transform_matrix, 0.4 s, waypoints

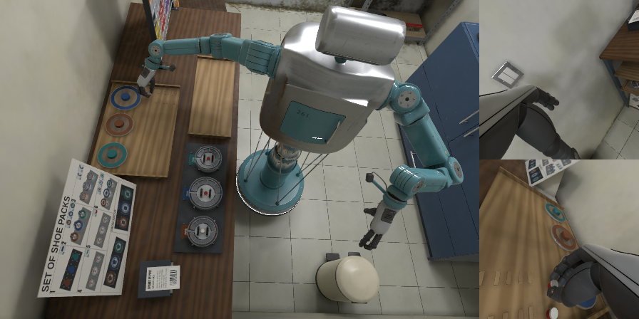R 30 -730 40, 1 -1 -100, 89 -45 2, 8, tips 15 35 124, 24 60 125, 6 57 125. L 445 251 270, 0 0 -100, -100 0 0, 96, tips 15 12 123, 21 -106 124, 4 -106 125. Base. Camera 766 -179 1176, -43 -3 -90, -27 96 9
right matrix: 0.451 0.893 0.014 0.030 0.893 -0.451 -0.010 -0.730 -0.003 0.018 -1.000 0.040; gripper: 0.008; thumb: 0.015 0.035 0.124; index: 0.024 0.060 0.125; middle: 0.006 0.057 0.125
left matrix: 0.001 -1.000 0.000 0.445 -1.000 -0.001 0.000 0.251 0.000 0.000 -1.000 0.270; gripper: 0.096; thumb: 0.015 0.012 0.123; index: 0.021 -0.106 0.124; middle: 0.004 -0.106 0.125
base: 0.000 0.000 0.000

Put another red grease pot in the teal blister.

right matrix: 0.347 0.938 0.016 0.092 0.938 -0.347 -0.003 -0.685 0.003 0.016 -1.000 0.081; gripper: 0.000; thumb: 0.016 0.043 0.122; index: 0.023 0.055 0.124; middle: 0.006 0.053 0.123
left matrix: 0.000 -1.000 0.000 0.445 -1.000 0.000 0.000 0.251 0.000 0.000 -1.000 0.270
